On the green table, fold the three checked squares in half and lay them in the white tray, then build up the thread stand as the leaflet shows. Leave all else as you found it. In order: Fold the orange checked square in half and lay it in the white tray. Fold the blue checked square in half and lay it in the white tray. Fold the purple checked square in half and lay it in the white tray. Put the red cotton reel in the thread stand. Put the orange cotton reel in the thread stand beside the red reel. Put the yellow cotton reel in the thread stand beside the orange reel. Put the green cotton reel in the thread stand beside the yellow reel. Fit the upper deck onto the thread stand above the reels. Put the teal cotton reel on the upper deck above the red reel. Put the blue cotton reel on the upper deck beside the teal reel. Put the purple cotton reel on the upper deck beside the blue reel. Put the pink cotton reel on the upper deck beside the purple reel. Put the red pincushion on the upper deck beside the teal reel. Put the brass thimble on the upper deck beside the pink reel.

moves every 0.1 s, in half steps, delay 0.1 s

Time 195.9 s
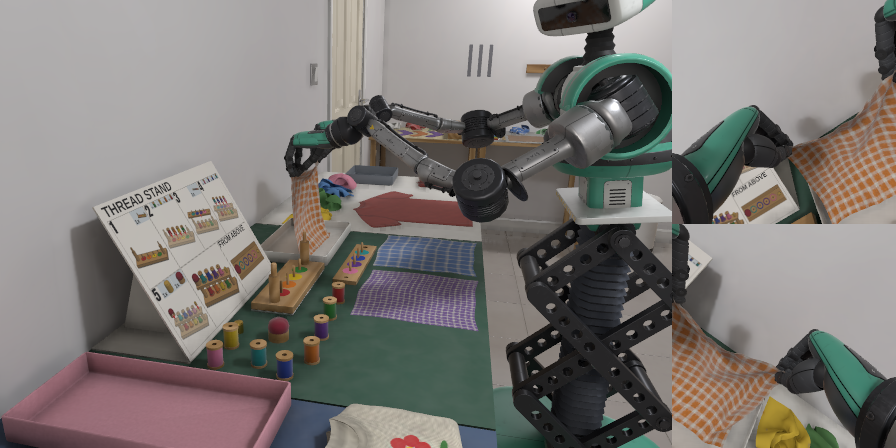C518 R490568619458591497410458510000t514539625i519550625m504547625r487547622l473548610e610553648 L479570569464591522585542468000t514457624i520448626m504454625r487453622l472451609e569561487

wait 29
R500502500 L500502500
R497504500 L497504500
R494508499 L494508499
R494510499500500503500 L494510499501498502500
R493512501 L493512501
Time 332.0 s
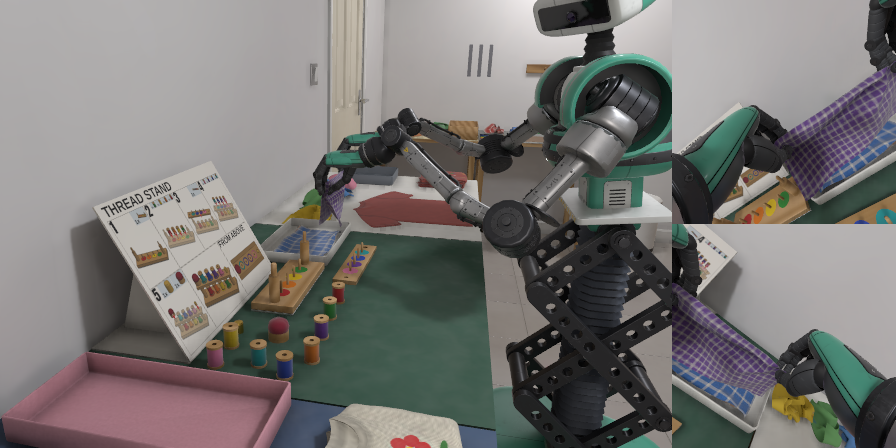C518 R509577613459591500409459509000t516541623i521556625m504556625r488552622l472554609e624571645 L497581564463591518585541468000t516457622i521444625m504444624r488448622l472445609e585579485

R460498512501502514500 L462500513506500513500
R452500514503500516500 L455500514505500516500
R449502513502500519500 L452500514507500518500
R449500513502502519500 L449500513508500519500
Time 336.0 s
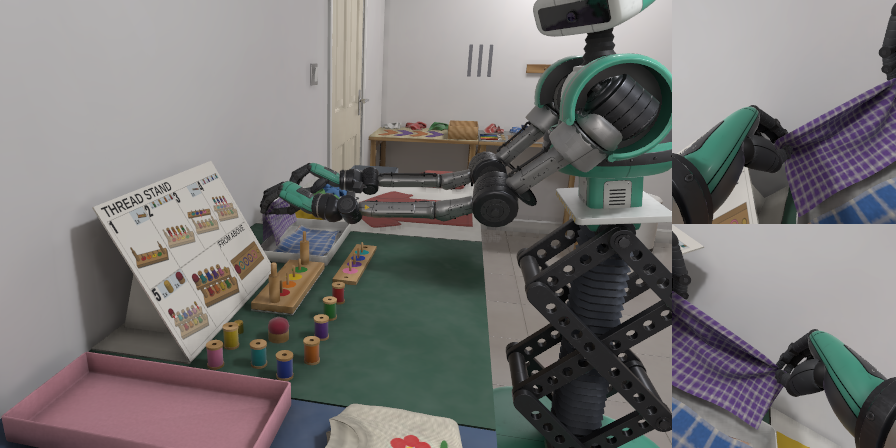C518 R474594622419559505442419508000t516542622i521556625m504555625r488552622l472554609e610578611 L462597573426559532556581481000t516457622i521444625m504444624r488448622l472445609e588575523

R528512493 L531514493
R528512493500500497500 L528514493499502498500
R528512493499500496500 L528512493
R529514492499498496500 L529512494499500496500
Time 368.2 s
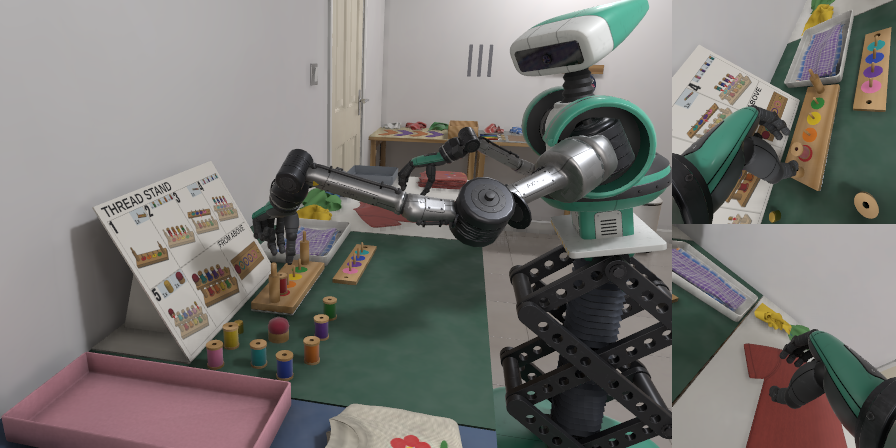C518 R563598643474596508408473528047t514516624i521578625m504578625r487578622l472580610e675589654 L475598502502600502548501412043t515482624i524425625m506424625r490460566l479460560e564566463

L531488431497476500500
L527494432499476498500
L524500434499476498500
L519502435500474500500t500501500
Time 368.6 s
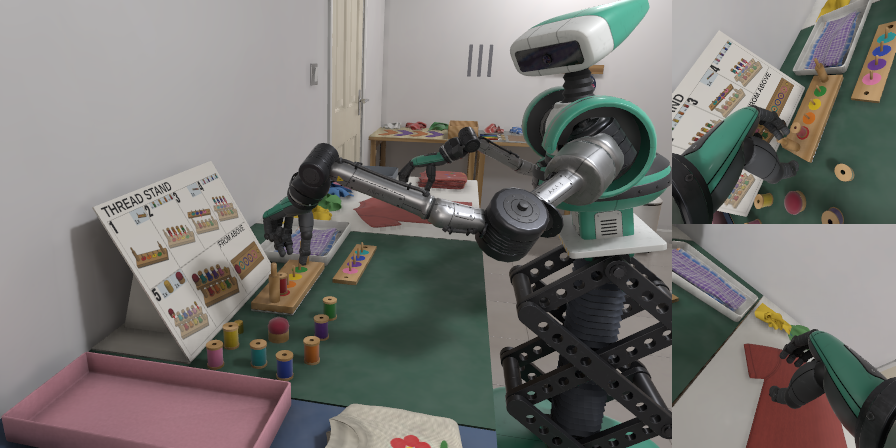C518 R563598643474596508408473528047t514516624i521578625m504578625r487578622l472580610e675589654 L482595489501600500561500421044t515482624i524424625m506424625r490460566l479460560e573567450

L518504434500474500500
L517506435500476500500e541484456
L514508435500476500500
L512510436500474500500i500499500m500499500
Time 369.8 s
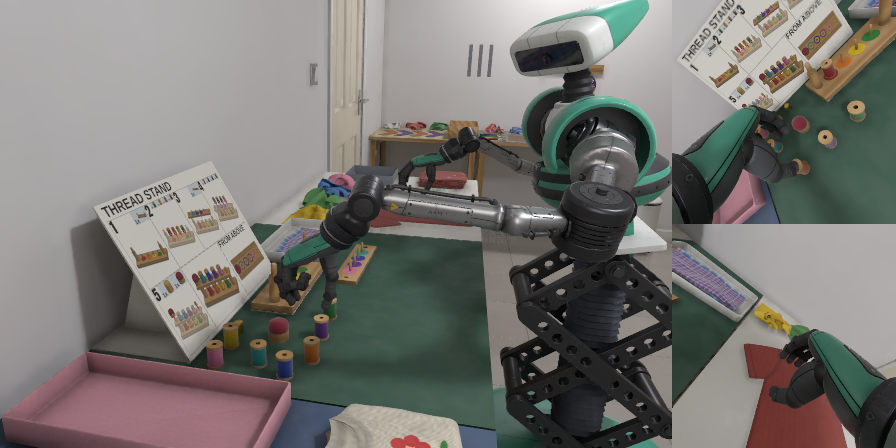C518 R563598643474596508408473528047t514516624i521578625m504578625r487578622l472580610e675590654 L490603452500600500590500457045t515483624i524423625m506423625r490460566l479460560e594558431

L505532478500496500500
L503522485
L501510492
L500504497
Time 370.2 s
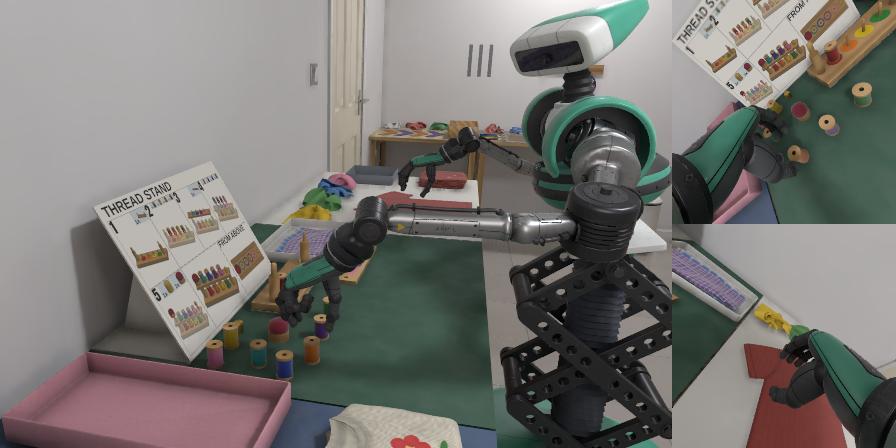C518 R563598643474596508408473528047t514516624i521578625m504578625r487578622l472580610e675590654 L491609447500600500592500460045t515483624i524423625m506423625r490460566l479460560e595558430

hold
hold
L499510498
L497522497t500499500
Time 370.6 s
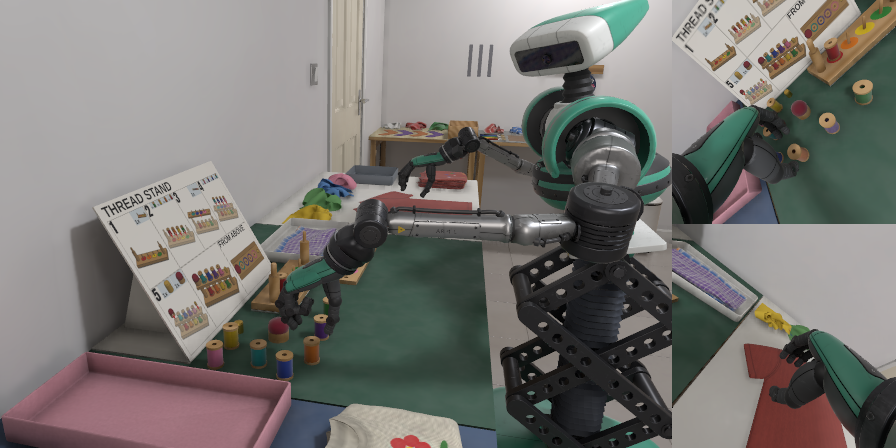C518 R563598643474596508408473528047t514516624i521578625m504578625r487578622l472580610e675590654 L491610447500600500592500460045t515483624i524423625m506423625r490460566l479460560e595559430

L497530497i500501500m500501500
L499530498i500502500m500502500
L502528499t500496500
L500526500t500499500
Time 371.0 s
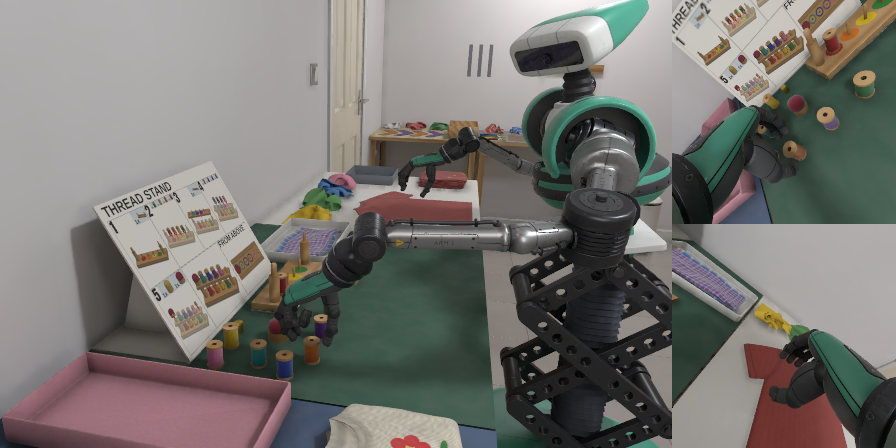C518 R563598643474596508408473528047t514516624i521578625m504578625r487578622l472580610e675590654 L490616446500600500592500460043t515482624i524424625m506424625r490460566l479460560e595561431

L500516500
hold
L500500500
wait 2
Lt500495500i500504500m500505500
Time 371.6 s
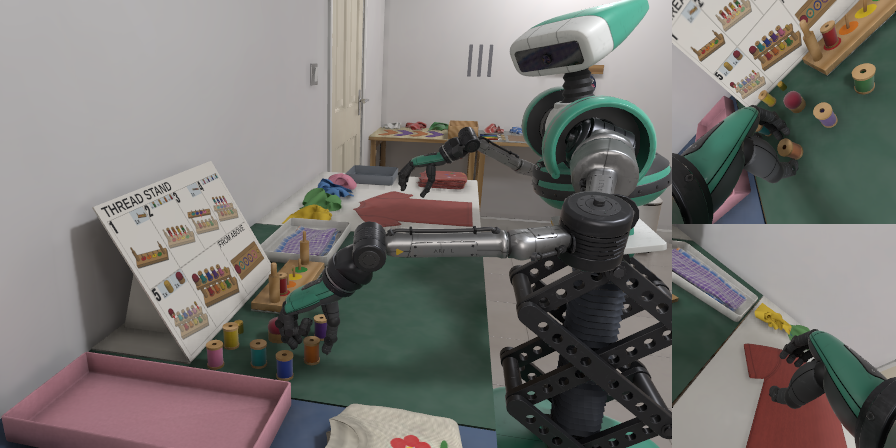C518 R563598643474596508408473528047t514516624i521578625m504578625r487578622l472580610e675590654 L490619446500600500592500460042t515481624i524425625m506425625r490460566l479460560e595563431

hold
Li500504500m500505500
Lt500496500i500504500m500505500
Lt500496500i500504500m500504500
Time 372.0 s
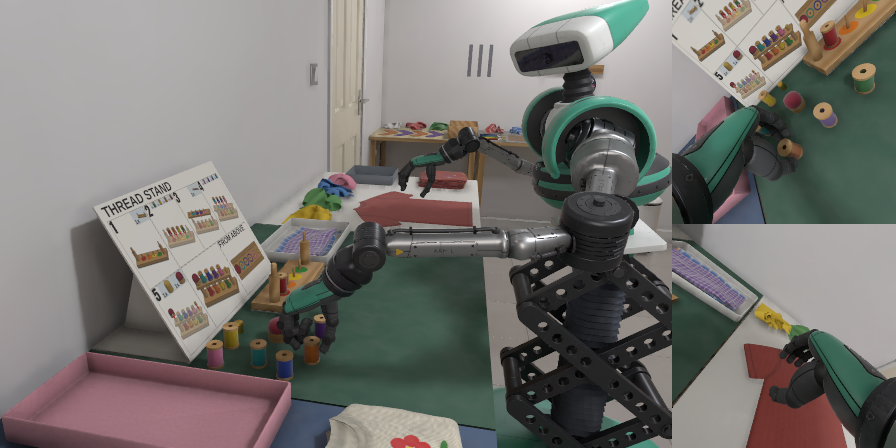C518 R563598643474596508408473528047t514516624i521578625m504578625r487578622l472580610e675590654 L490619446500600500592500460032t515477624i524429625m506430625r490460566l479460560e595563431

Lt500496500i500504500m500505500
Lt500495500i500504500m500505500
Lt500495500i500504500m500505500
Lt500500499i500504500m500499500
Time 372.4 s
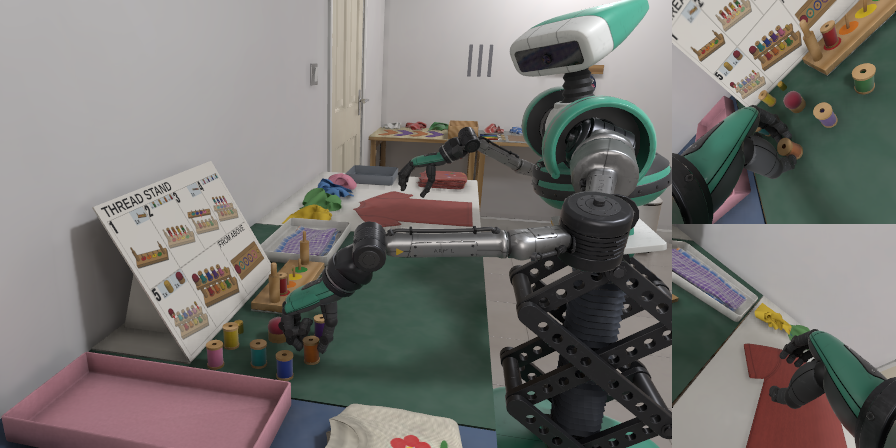C518 R563598643474596508408473528047t514516624i521578625m504578625r487578622l472580610e675590654 L490619446500600500592500460023t515473625i524434625m506435625r490460566l479460560e595563431

Lt500500499i500504500
Lt500494499i500501500m500503499
Lt501484496i499504498m500508497r500500498l500500498
Lt501483496i499505498m500509497r500500497
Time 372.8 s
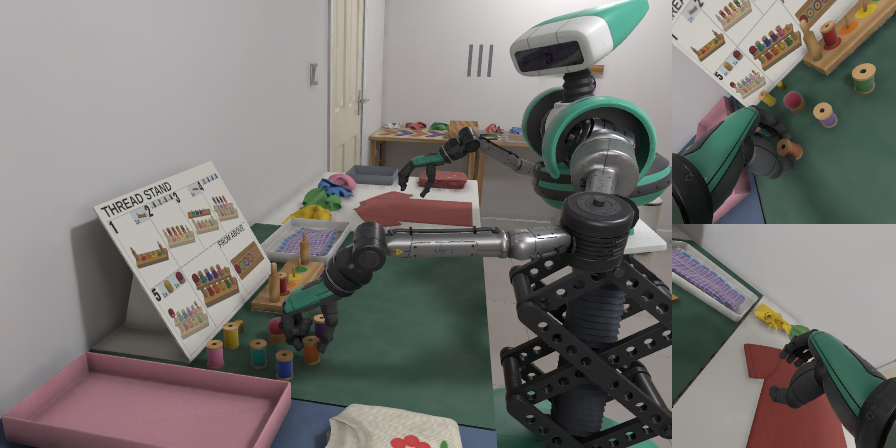C518 R563598643474596508408473528047t514516624i521578625m504578625r487578622l472580610e675590654 L490619446500600500592500460021t515472624i524436625m506435625r490460566l479460560e595563431

Lt501482495i499507498m500509497l501500497
Lt501482495i499508498m499510497r500500497
Lr500500497l501500498
Lm499511496r500500497l500500498
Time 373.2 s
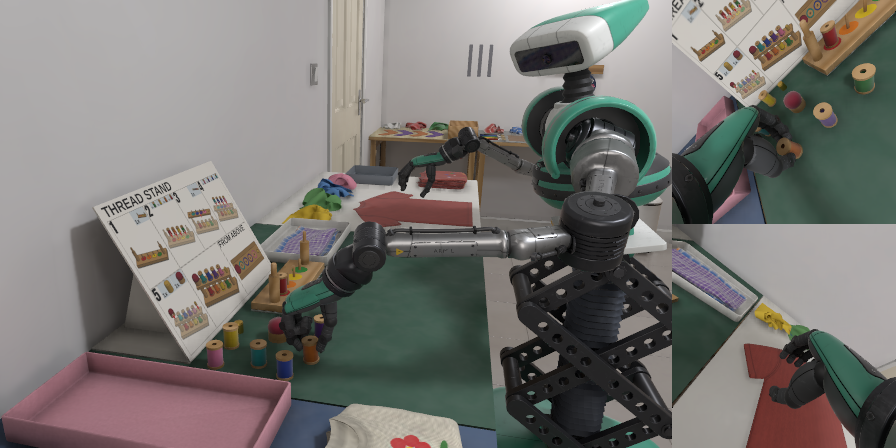C518 R563598643474596508408473528047t514516624i521578625m504578625r487578622l472580610e675590654 L490619446500600500592500460019t516470624i524437625m506436626r490460562l479460556e595563431

Lr500500497l500500498
hold
Lr500499497l500499498
hold
L502498499
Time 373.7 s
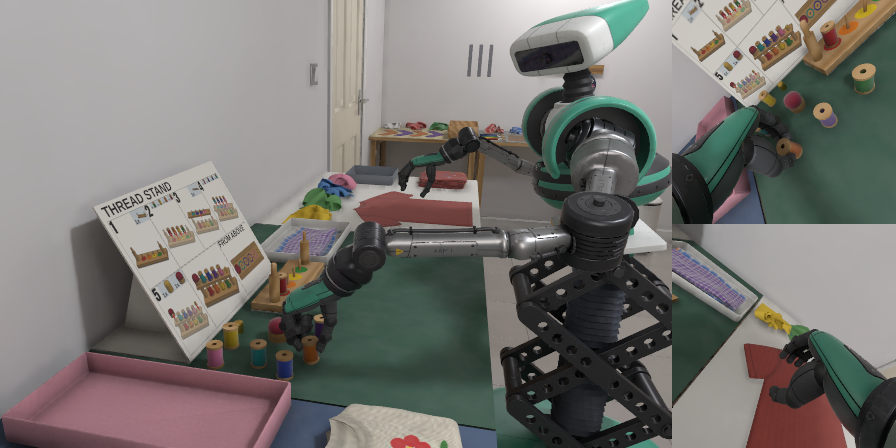C518 R563598643474596508408473528047t514516624i521578625m504578625r487578622l472580610e675590654 L490619446500600500592500460018t516470624i524437625m506436626r490460558l479460553e595563431

L502490499r499499498l500499498
L500480500
L500468500
L500460503r500498499
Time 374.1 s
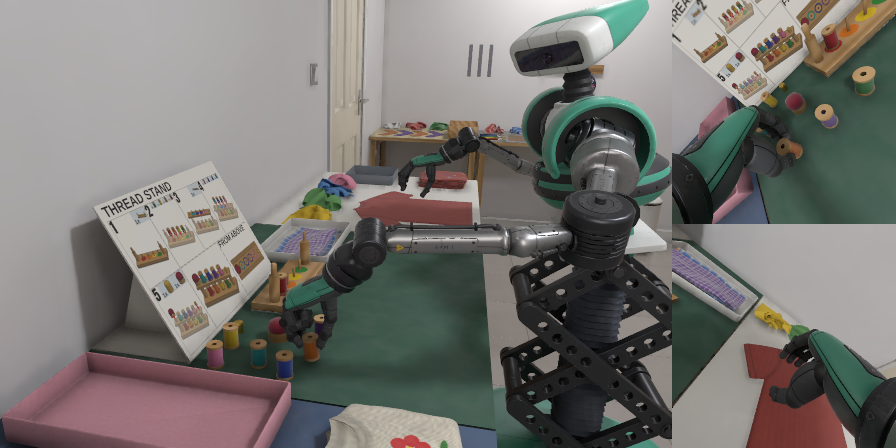C518 R563598643474596508408473528047t514516624i521578625m504578625r487578622l472580610e675590654 L491616446500600500592500460018t516470624i524437625m506436626r490459556l478458551e595562431

L498450510
L495446519
L495450535
L492460548498500501500
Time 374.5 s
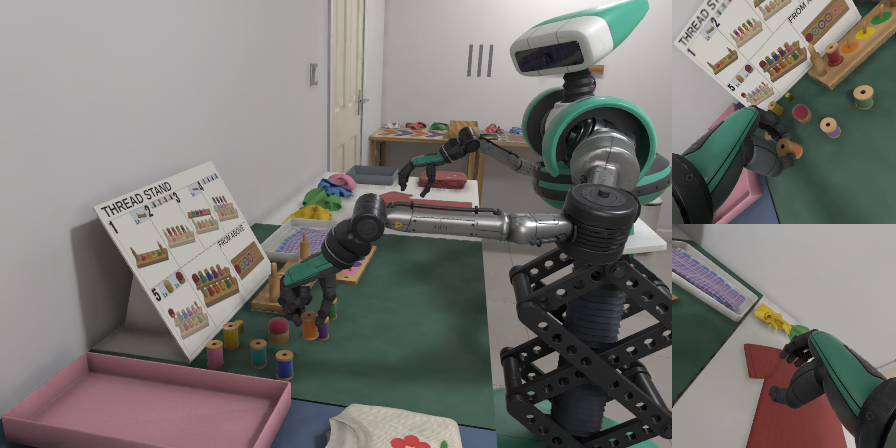C518 R563598643474596508408473528047t514516624i521578625m504578625r487578622l472580610e675590654 L490607449500600500592500460018t516470624i524437625m506436626r490457556l478458551e595559430

L494474562497500503500
L494484569497500505500
L497490575
L495490576498500504500
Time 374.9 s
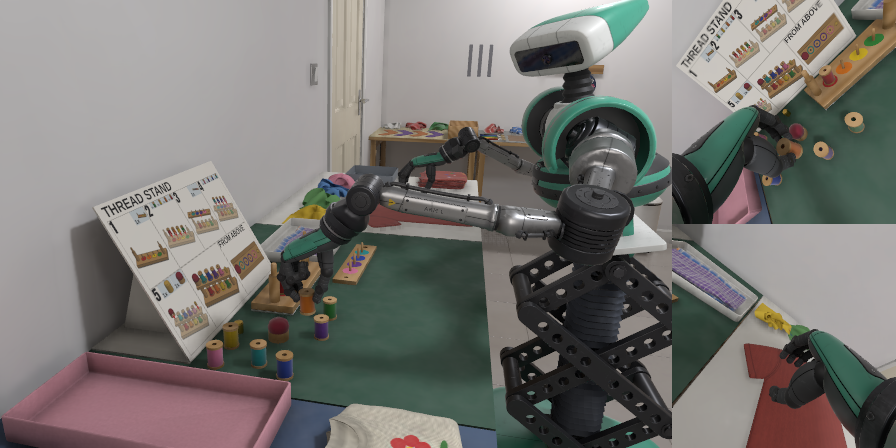C518 R563598643474596508408473528047t514516624i521578625m504578625r487578622l472580610e675590654 L488602461498600498592501460018t516470624i524437625m506436626r490457556l478458551e593560432

L496494578498500504500
L496496578497500505500
L499498578e478516520
L501500577e475516523
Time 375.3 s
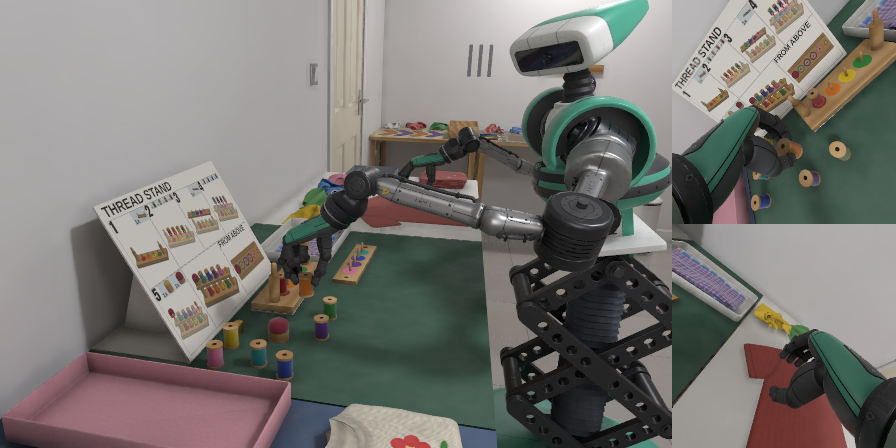C518 R563598643474596508408473528047t514516624i521578625m504578625r487578622l472580610e675590654 L487601477495600496592503460018t516470624i524437625m506436626r490457556l478458551e589564435

L501500577
L502502578
L499500575t500483495m500511495
L494502572
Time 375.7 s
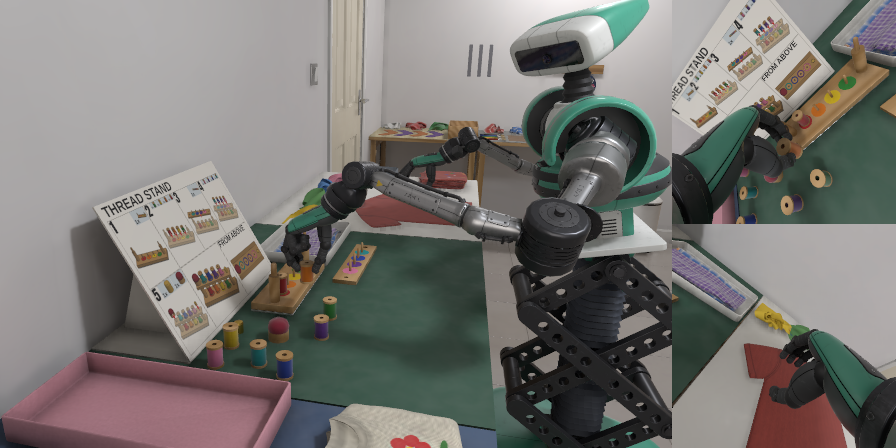C518 R563598643474596508408473528047t514516624i521578625m504578625r487578622l472580610e675589654 L487601492495600496592503460018t516470624i524437625m506436626r490457556l478458551e584568440

L485502567
L475504561
L467506558
L463508553
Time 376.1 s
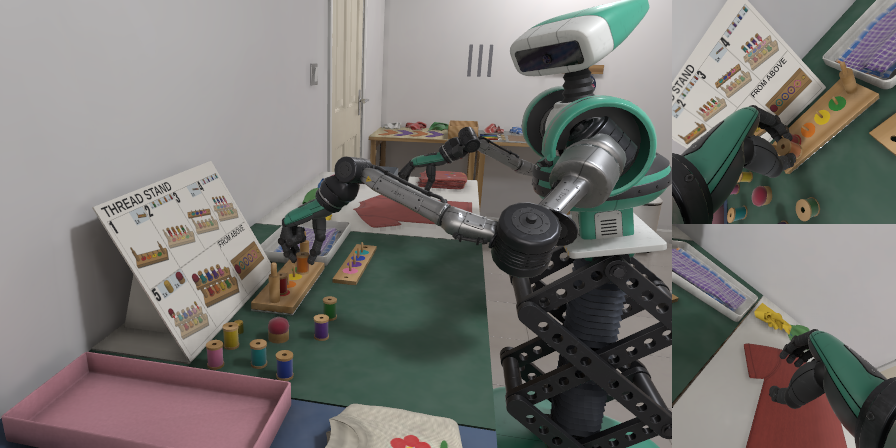C518 R563598643474596508408473528047t514516624i521578625m504578625r487578622l472580610e675589654 L484602505495600496592503460018t515470624i524438625m506436625r490457556l478458551e577572449

L464510542i499506498
L470512530t500480493i498507497m500512495
L478514518t501478492i498509497m500513494
L486514511t501480493i499508498m500512495
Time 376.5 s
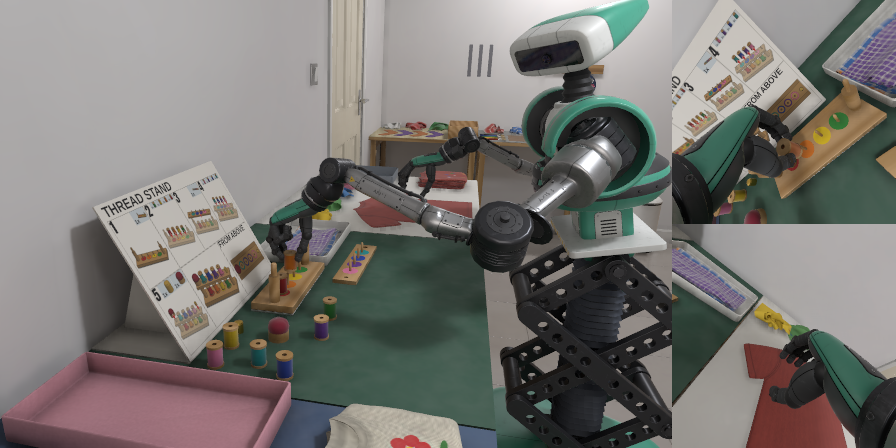C518 R563598643474596508408473528047t514516624i521578625m504578625r487578622l472580610e675589654 L477604513496600496592502460018t515470624i523438625m506436625r490457556l478458551e570574458

Lt500483495i499506499m499510496
L497502503i499506498
hold
hold
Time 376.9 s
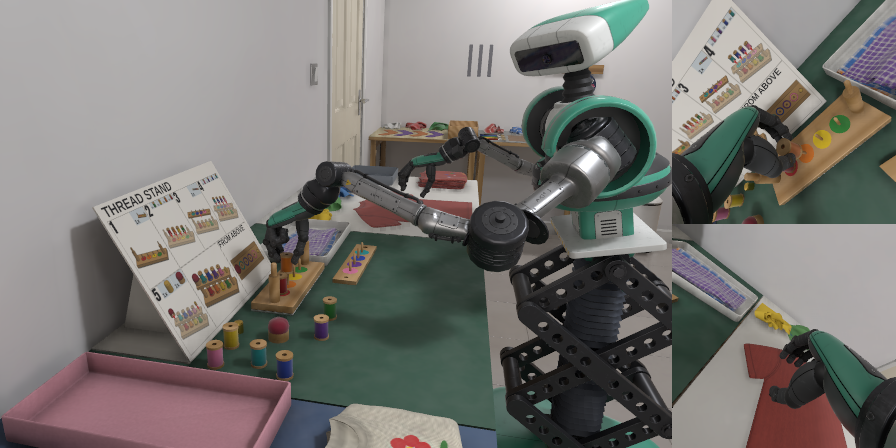C518 R563598643474596508408473528047t514516624i521578625m504578625r487578622l472580610e675589654 L476606514495600496592503460019t515470624i523438625m506436625r490457556l478458551e569575461

hold
L501500502
L503500503
L504500505
L503502503
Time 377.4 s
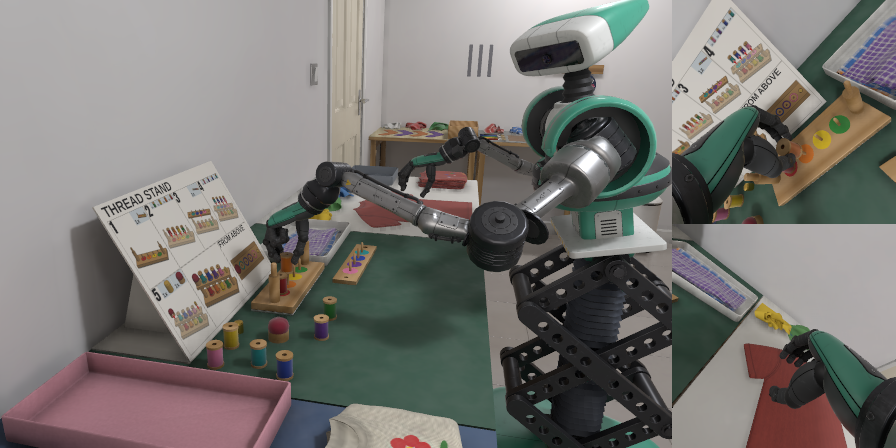C518 R563598643474596508408473528047t514516624i521578625m504578625r487578622l472580610e675589654 L476606515495600496592503460019t515470624i523438625m506436625r490457556l478458551e569575461

hold
L500502500
L500502500
L500504500
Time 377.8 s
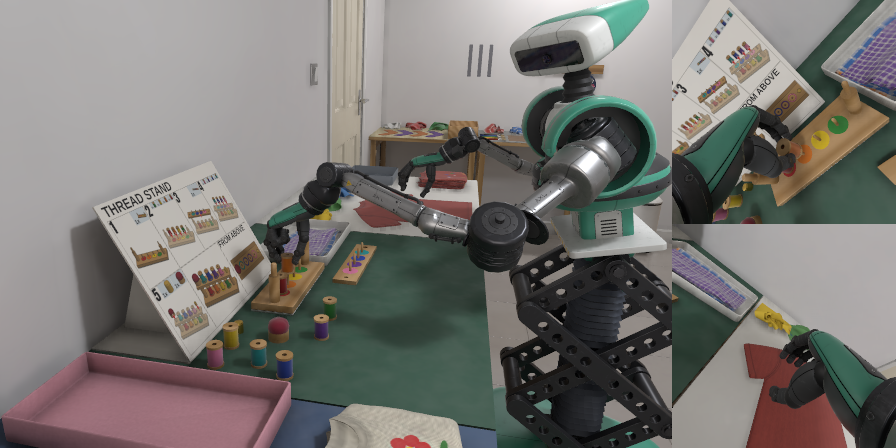C518 R563598643474596508408473528047t514516624i521578625m504578625r487578622l472580610e675589654 L476606515495600496592503460019t515470624i523438625m506436625r490457556l478458551e569575461

L500504500
L500504500
L500506500
L500508500
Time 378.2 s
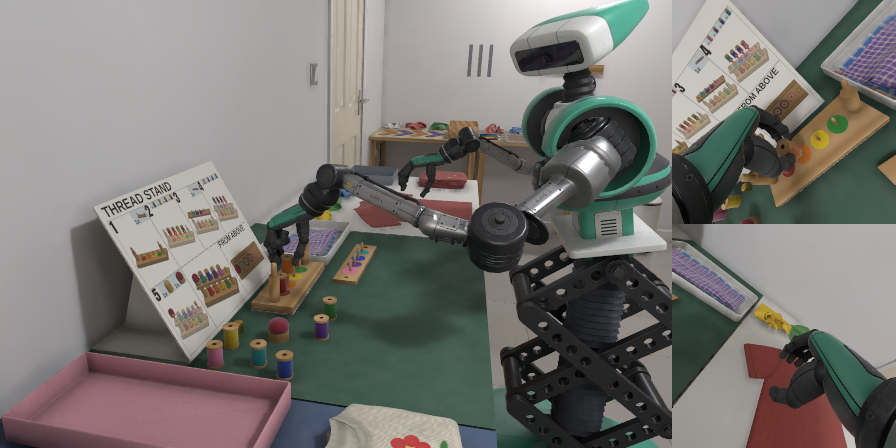C518 R563598643474596508408473528047t514516624i521578625m504578625r487578622l472580610e675589654 L476607515495600496592503460019t515470624i524438625m506436625r490457556l478458551e569575461

L500510500
L502510499m500511495
L502510499
L502508499
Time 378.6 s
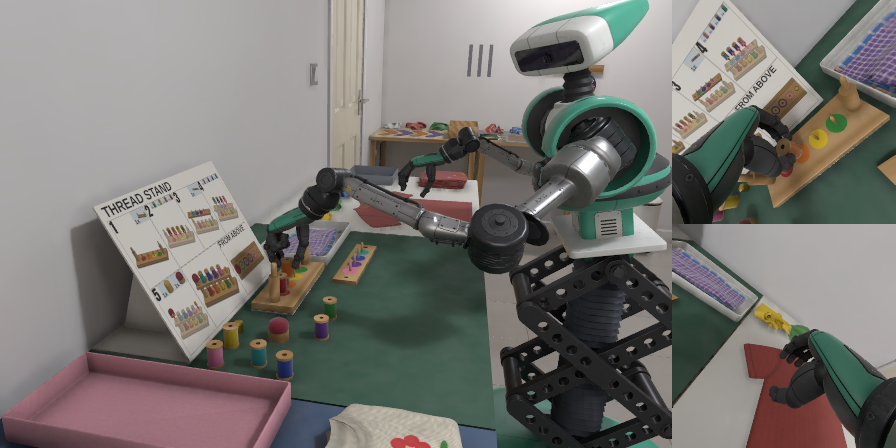C518 R563598643474596508408473528047t514516624i521578625m504578625r487578622l472580610e675589654 L476609515495600496591503460019t515470624i523438625m506436625r490457556l478458551e570576461

L500508500
L500508500
L500508500
L500508500
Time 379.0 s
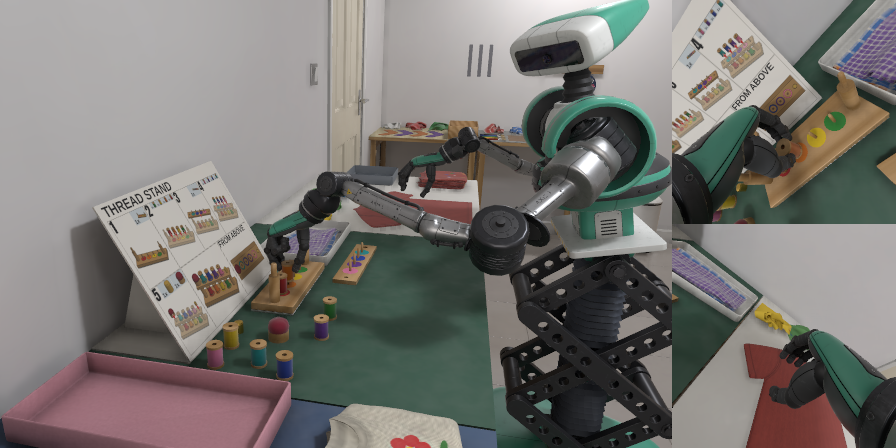C518 R563598643474596508408473528047t514516624i521578625m504578625r487578622l472580610e675589654 L476611515495600496592503460019t515471624i523438625m506436625r490457556l478458551e570577461

L500508500
L500506500
L500504500
L500504500
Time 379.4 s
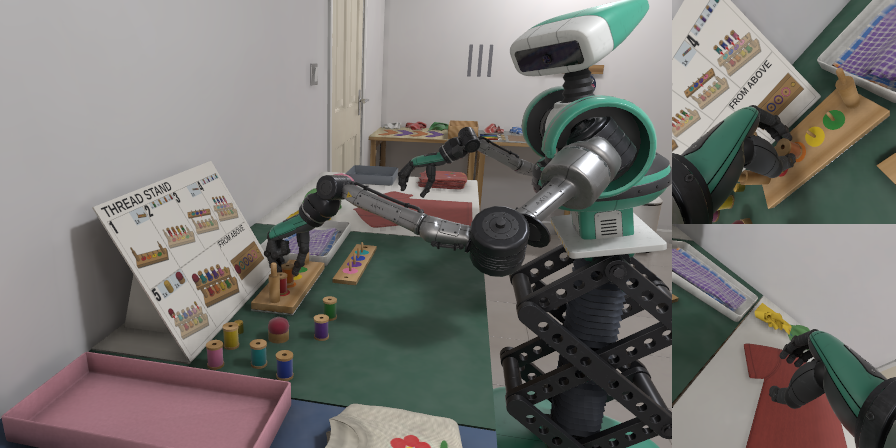C518 R563598643474596508408473528047t514516624i521578625m504578625r487578622l472580610e675589654 L476613515495600496592503460019t515471624i523438625m506436625r490457556l478458551e570577461

L500504500
L500504500
hold
L502502499
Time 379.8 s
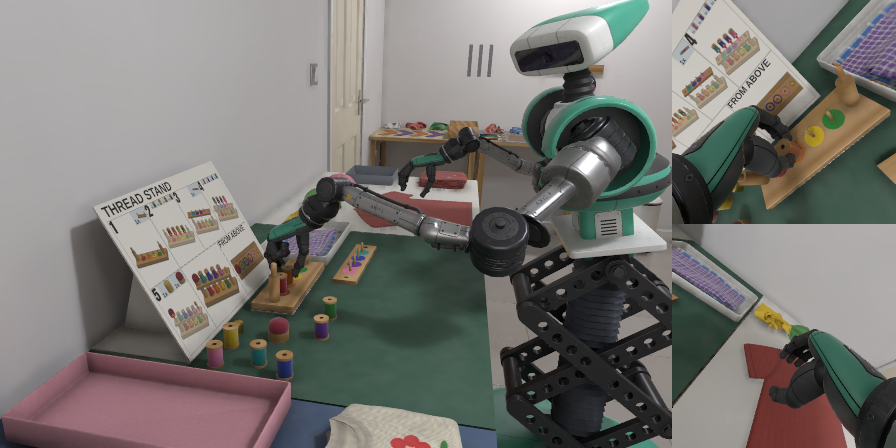C518 R563598643474596508408473528047t514516624i521578625m504578625r487578622l472580610e675589654 L476614515495600496592503460019t515471624i523438625m506436625r490457556l478458551e571577461

hold
hold
Lt501480494i499507498m500512495
Lt501484495i499506498m500510496
Lt500495499i500502500m500503499
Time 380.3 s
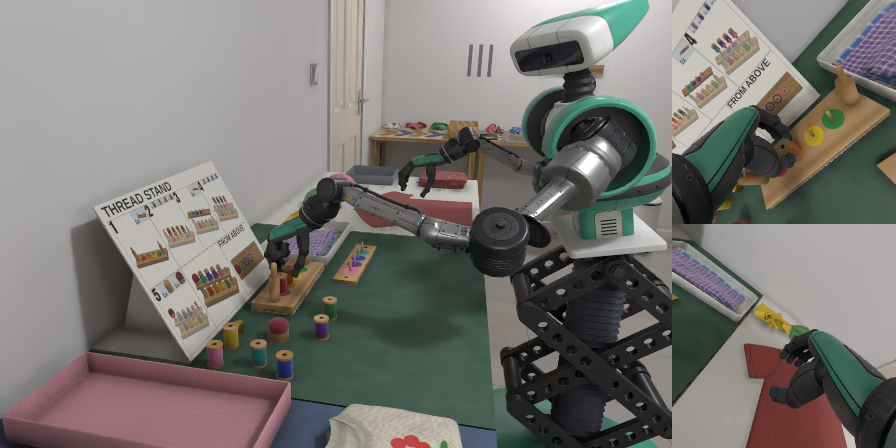C518 R563598643474596508408473528047t514516624i521578625m504578625r487578622l472580610e675589654 L476614515495600496592503460018t515470624i524438625m507436625r490457556l478458551e571577461

Lt500501500i500499500m499500500
Lt500501500i500499500m500499500
Lt500502500i500498500m500498500
L500500500t500502500i500497500m500498500
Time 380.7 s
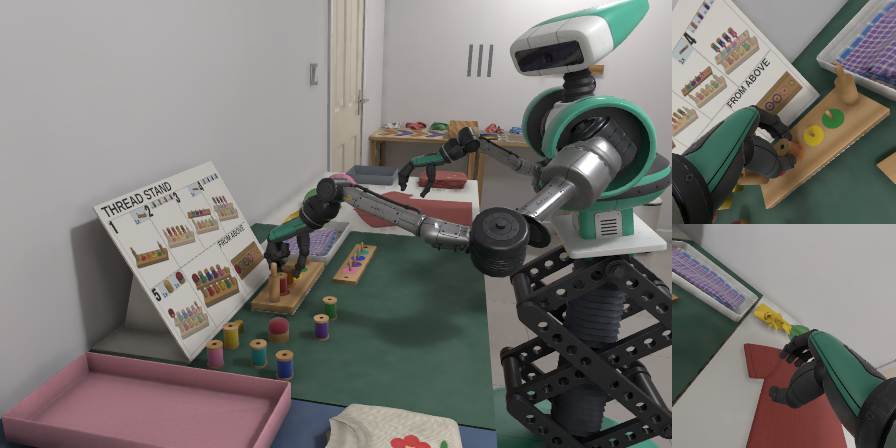C518 R563598643474596508408473528047t514516624i521578625m504578625r487578622l472580610e675589654 L476614515495600496592503460022t515472625i524436625m506435625r490457556l478458551e571577461

Lt500506500i500494500m500494500r500501501l500501501
Lt500508500i500492500m500493500r500501502
Lt500506500r500502506l501502505
Lr500501504l501501504
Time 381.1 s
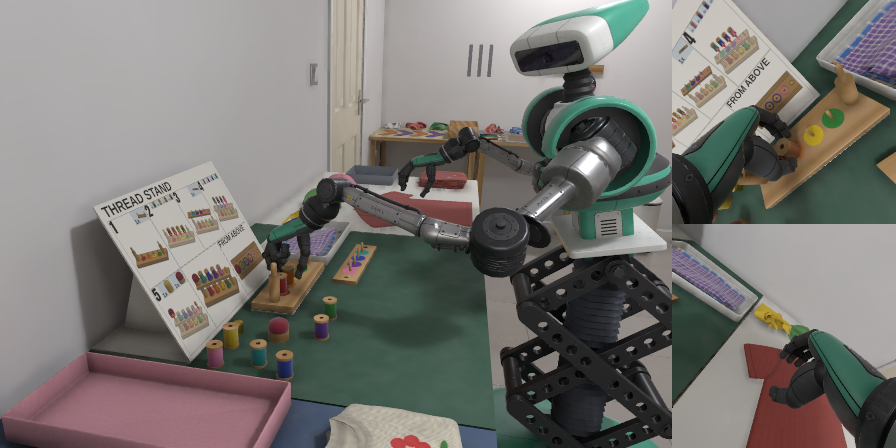C518 R563598643474596508408473528047t514516624i521578625m504578625r487578622l472580610e675589654 L476614515495600496592503460035t515479625i524429625m506428625r490458557l478459552e571578461

Ll501502504
Lr500502503l500500504
Lr500502503l500500504
Lr500501503
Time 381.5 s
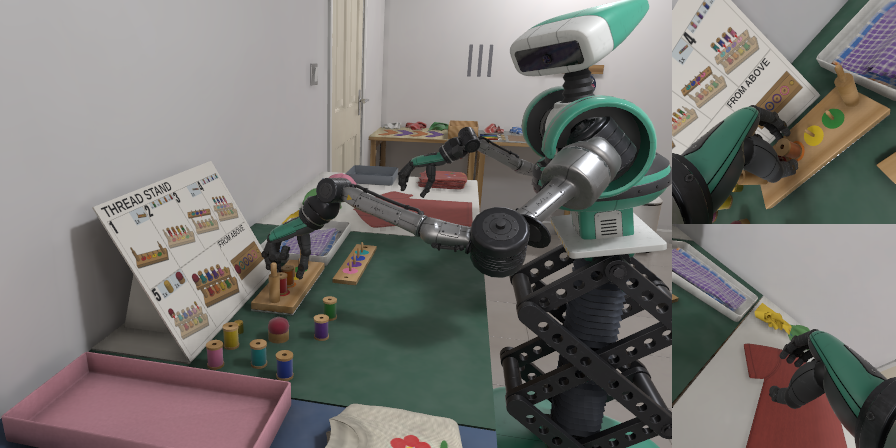C518 R563598643474596508408473528047t514516624i521578625m504578625r487578622l472580610e675589654 L476614515495600496592503460039t515480625i524427625m506427625r490460562l479461558e571578461

Li500499500r500500502
hold
Lr500499501
Lr500499501
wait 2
L500490500t500493500i500505500m500506500
L500482500t500497499i499500500m500501499
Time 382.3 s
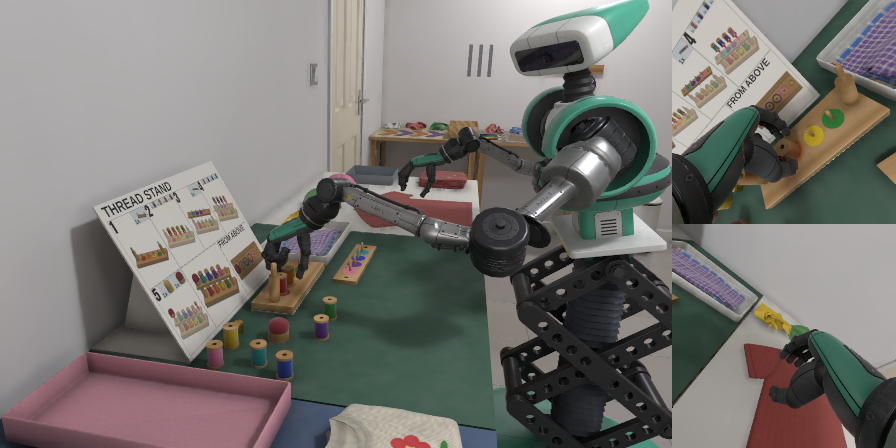C518 R563598643474596508408473528047t514516624i521578625m504578625r487578622l472580610e675589654 L476614515495600496592503460039t515481625i524426625m506427625r490460566l478461560e571578461

L500470500t501489498i499504500m500505499r500500499l500500499
L502462499t500504500i500497500m500496500r500500501l501500500
L503446495502498499500t500506501m500496501
L504438489503496495500t500507501r500500501
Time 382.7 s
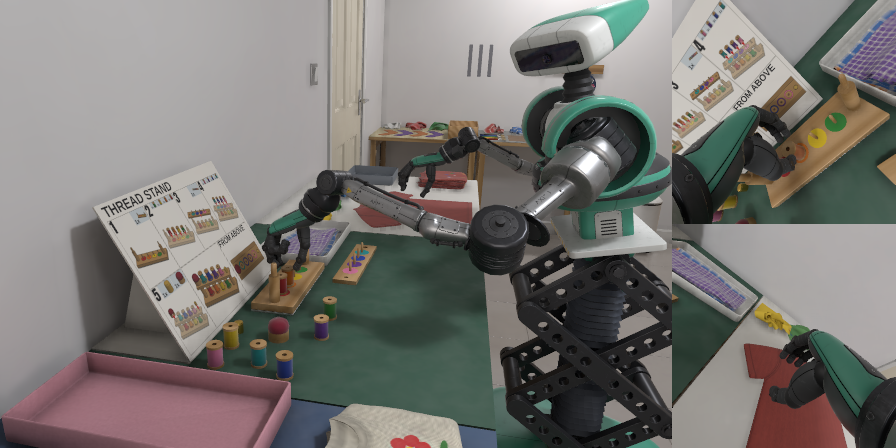C518 R563598643474596508408473528047t514516624i521578625m504578625r487578622l472580610e675589654 L476609515495600496592503460029t515473624i523429625m506430625r490460565l479461559e570576461

L508440478506496492500t500505500i500497500m500496500
L508448465506494492500e499474480
L506466454503492495500
L500478446500490497500
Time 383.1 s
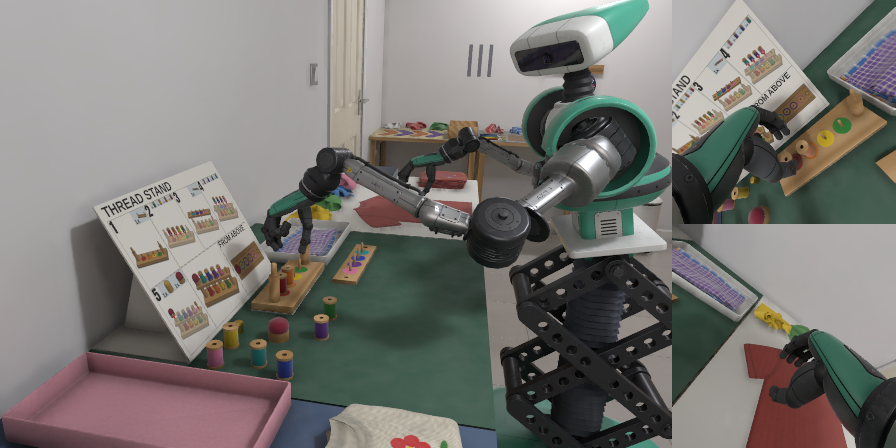C518 R563598643474596508408473528047t514516624i521578625m504578625r487578622l472580610e675589654 L477598511499600500593501463042t515482624i524425625m506424625r490460566l479461560e569572459

L494490435499490498500
L485492427500488500500
L478494422500488500500
L475496422500488500500
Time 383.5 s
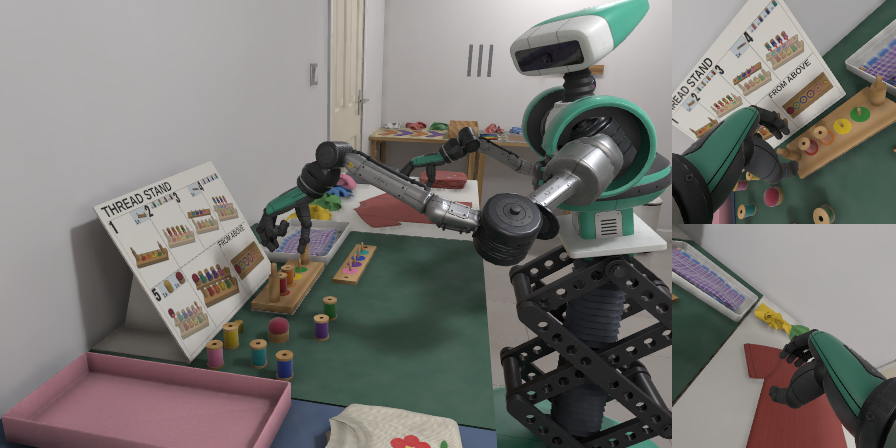C518 R563598643474596508408473528047t514516624i521578625m504578625r487578622l472580610e675589654 L476594499500600500595500470044t515482624i524424625m506423625r490460566l479461560e571569454

L472498427500490500500
L469500433500490500500
L465504435500490500500
L464510434498488501500
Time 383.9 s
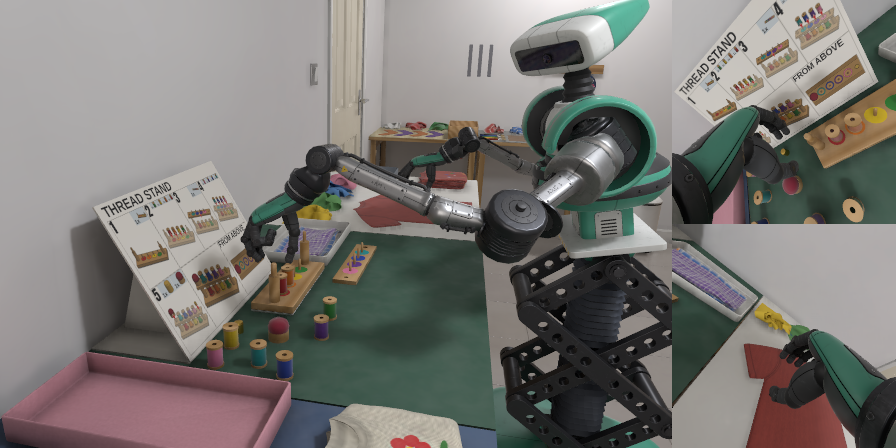C518 R563598643474596508408473528047t514516624i521578625m504578625r487578622l472580610e675589654 L471594484501600500597499477044t515483624i524424625m506423625r490460566l479461560e571567452

L463514435498488501500
L461520436498490501500
L462522441500490500500
L464526447500490500500
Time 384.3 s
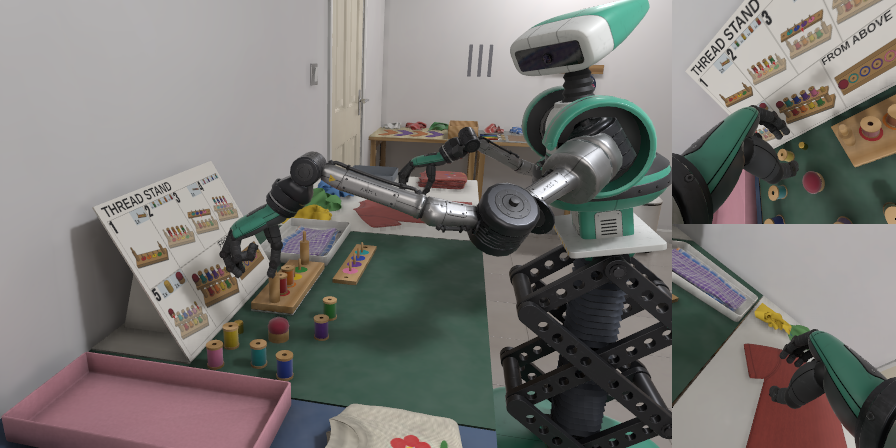C518 R563598643474596508408473528047t514516624i521578625m504578625r487578622l472580610e675589653 L463597471501600500599499484044t515483624i524424625m506423625r490460566l479461560e568565455

L469528456498490501500
L472532466500492503500t500501500i500499500
L478536476500494503500
L482536484498494501500
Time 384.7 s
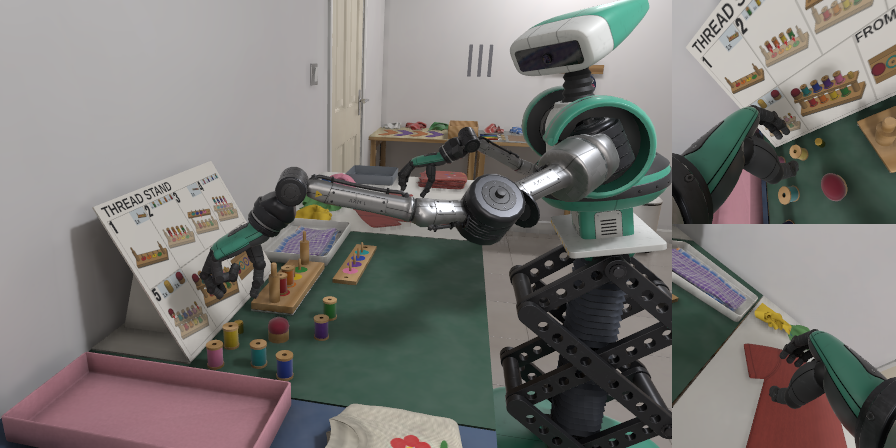C518 R563598643474596508408473528047t514516624i521578625m504578625r487578622l472580610e675589654 L457603462501600500600499490044t515483624i524424625m506423625r490460566l479461560e564562461

L487532490
L492522494
L496512495
L499504498
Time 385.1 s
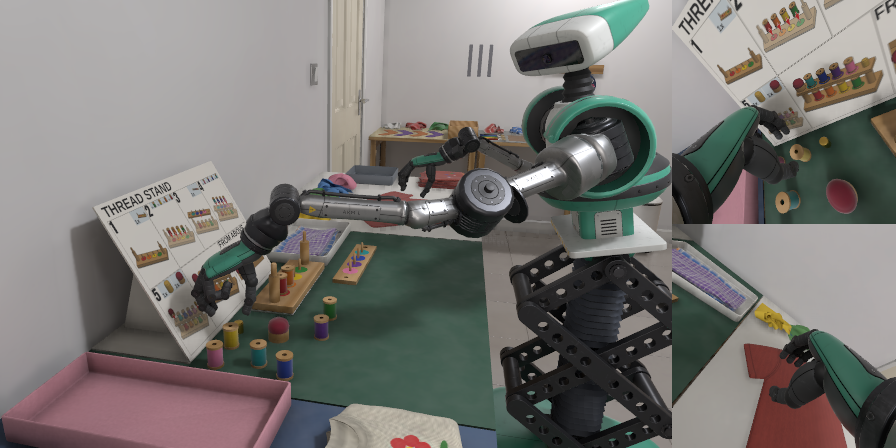C518 R563598643474596508408473528047t514516624i521578625m504578625r487578622l472580610e675589654 L454609459501600500600499493045t515483624i524423625m506423625r490460566l479461560e561561465

hold
hold
L500500500500498500500
L500502500
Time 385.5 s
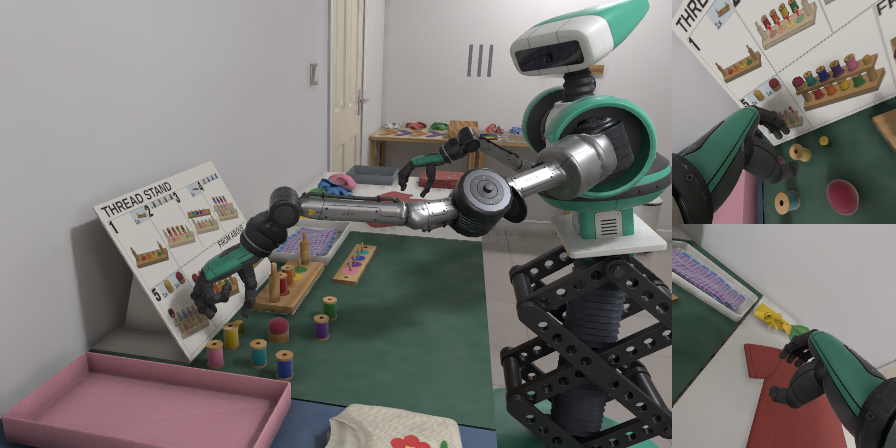C518 R563598643474596508408473528047t514516624i521578625m504578625r487578622l472580610e675589654 L454610459501600500600499493045t515483624i524423625m506423625r490460566l479461560e561561465

L501510502
L501522504t500499500
L501528504i500501500
L501530502t500498500i500502500m500501500
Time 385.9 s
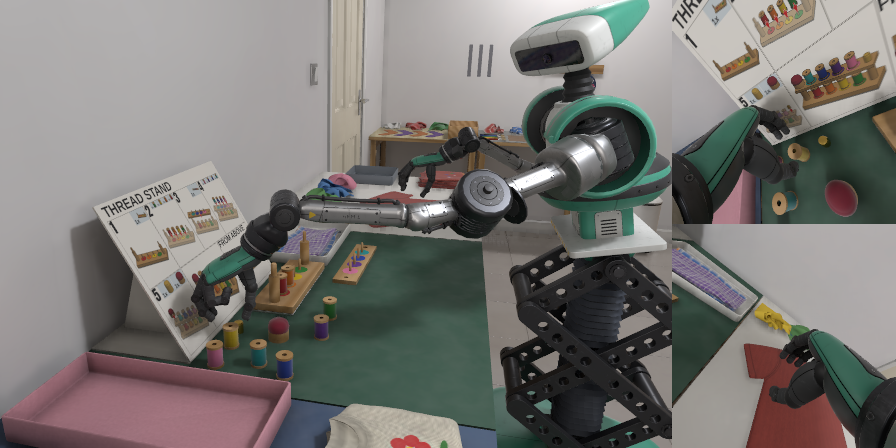C518 R563598643474596508408473528047t514516624i521578625m504578625r487578622l472580610e675589654 L454612459500600500600499494045t515483624i524423625m506423625r490460566l479461560e561562466

L500528500t500495500m500502500r500500499
L502528499t500499500m500501500r499500500
L500518500
hold
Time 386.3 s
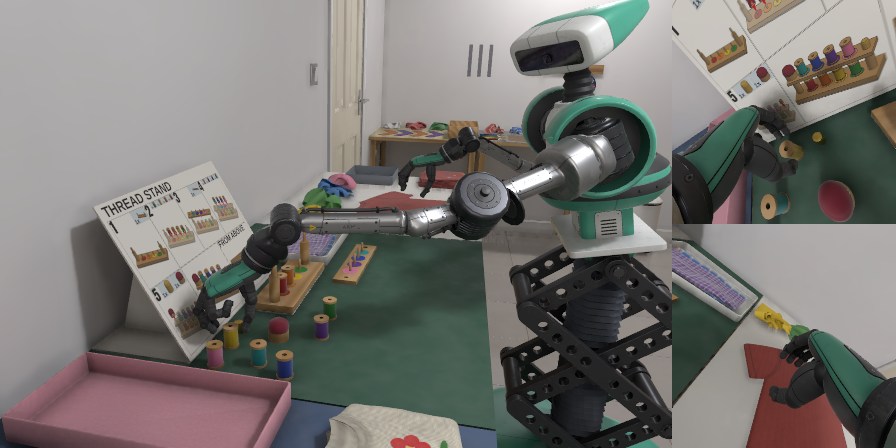C518 R563598643474596508408473528047t514516624i521578625m504578625r487578622l472580610e675589654 L454618460501600500600499494040t515480624i524425625m506425625r490460566l479461560e561563467

hold
Lr501500500
hold
hold
hold
L500498500
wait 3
